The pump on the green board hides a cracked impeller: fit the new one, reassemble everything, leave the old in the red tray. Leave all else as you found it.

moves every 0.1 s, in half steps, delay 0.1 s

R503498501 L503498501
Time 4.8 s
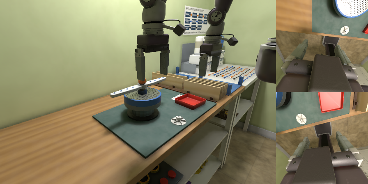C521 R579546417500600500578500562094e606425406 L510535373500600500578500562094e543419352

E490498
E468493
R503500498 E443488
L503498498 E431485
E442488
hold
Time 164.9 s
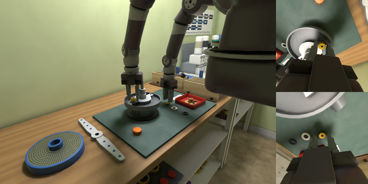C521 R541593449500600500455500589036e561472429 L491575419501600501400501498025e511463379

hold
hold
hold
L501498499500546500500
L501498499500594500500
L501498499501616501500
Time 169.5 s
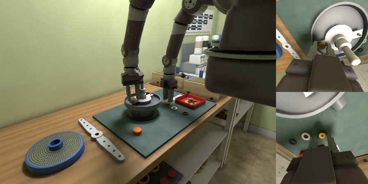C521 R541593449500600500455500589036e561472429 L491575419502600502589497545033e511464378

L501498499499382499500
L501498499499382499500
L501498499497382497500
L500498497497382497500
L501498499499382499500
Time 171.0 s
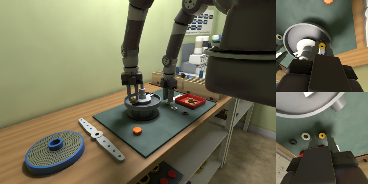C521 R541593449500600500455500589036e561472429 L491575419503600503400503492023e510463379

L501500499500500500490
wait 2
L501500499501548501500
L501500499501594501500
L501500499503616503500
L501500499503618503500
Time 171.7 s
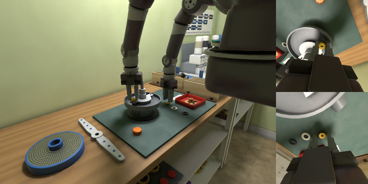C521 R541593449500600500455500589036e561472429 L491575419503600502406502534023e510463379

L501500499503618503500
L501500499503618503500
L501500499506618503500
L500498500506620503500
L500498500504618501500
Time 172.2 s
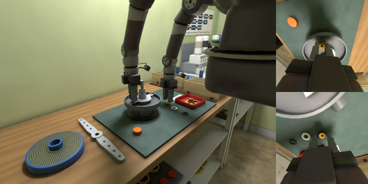C521 R541593449500600500455500589036e561472429 L492575419503600502484498599023e511464379

L500498500503618503500
L500498500506618503500
L500498500506618503500
L500498500504618501500
L500498500504618501500
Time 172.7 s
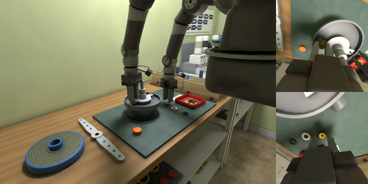C521 R541593449500600500455500589036e561472429 L491575418502600502578497563023e511464378

L500498500504618501500
L500498500506618503500
L501498501506618503500
L501498501504618501500
L501498501503618503500
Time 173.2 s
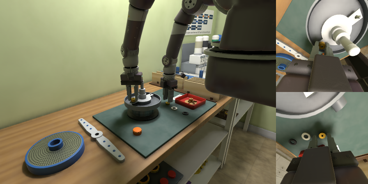C521 R541593449500600500455500589036e561472429 L491575418503600502593498463023e511464378

L501498501504618504500
L503498500506618503500
L503498500506618503500
L503498500504618501500
L503498500504618504500
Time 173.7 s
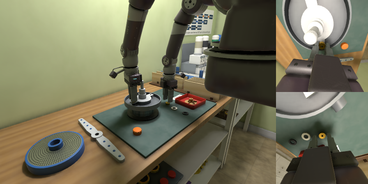C521 R541593449500600500455500589036e561472429 L491575418503600502514501401023e511464378

L503498500506618503500
L503498500504610501510
L501498499503572500500
L501498499503528500500
hold
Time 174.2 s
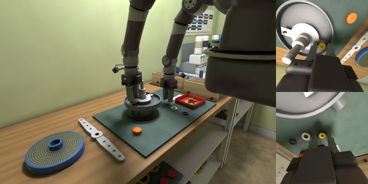C521 R541593449500600500455500589036e561472429 L491575419502600502435503424033e511464378

L501500499500492500500
L500500497500452500500
L501498499499410499500
L501498499497388497500
L501498499497384497500
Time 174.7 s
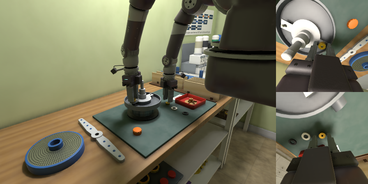C521 R541593449500600500455500589036e561472429 L491575419502600502471503404033e511464378

L501498496499382499500
L501498496499380499500
L501498499497382497500
L501498499497382497500
L501498499497382497500
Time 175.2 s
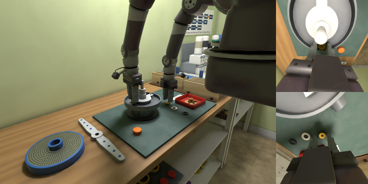C521 R541593449500600500455500589036e561472429 L491575419503600502569500428033e511464378

L501498499497382497500
L500498497497382497500
L500498497497382497500
L501498499497382497500
L501498499497382497500
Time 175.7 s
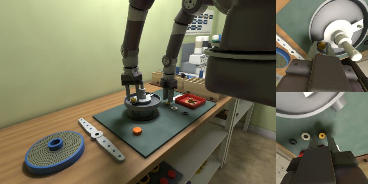C521 R541593449500600500455500589036e561472429 L491575419503600502597497525033e511464378

L501498499496382499500
L501498499496382499500
L503498497499382499500
L501500496499382499500
L500498497499384499500
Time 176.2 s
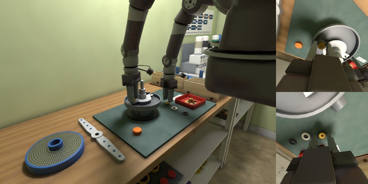C521 R541593449500600500455500589036e561472429 L491575419502600502525497597033e511464378

L501498499497382497500
L501498499497382497500
L501498499497382497500
L501498499499382499500
L500498497499382499500
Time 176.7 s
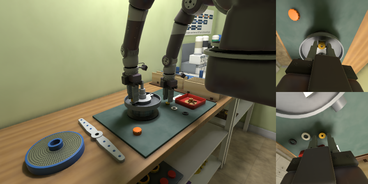C521 R541593449500600500455500589036e561472429 L491575419503600502428501570033e510464379

L500498497499384499500
L501498499497390497482
L501498499499430499500
L501498499500472500500
hold
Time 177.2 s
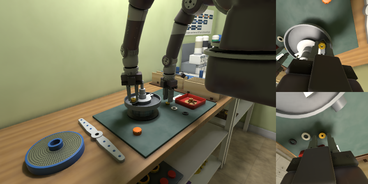C521 R541593449500600500455500589036e561472429 L491575419503600503400503493025e510463379

hold
hold
L501498499500534500500
L501498499501568501500
L501498499503584503500
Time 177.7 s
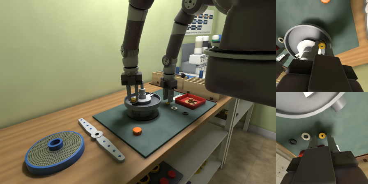C521 R541593449500600500455500589036e561472429 L491575419503600502401503516025e510464379

L501498499503586503500
L501498499503586503500
L500498497503586503500
L500498497503584503500
L500498497503584503500
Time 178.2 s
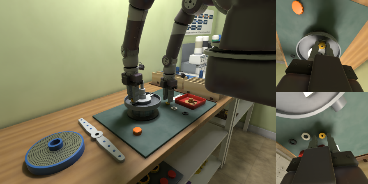C521 R541593449500600500455500589036e561472429 L491575419503600502440500580025e511464379

L501498499503584503500
L500498500503586503500
L500498500504586501500
L500498500504584501500
L500498500504584501500
